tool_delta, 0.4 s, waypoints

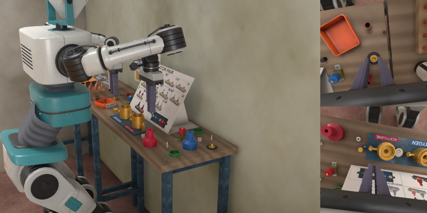R -38 538 1566, 0 100 0, -48 0 88, 7. L -240 590 1986, 0 100 1, -48 0 88, 24. Base. Camera 629, 0 32 95, 100 0 0

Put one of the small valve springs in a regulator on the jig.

R526614480500500500498 L500500500 B500500500
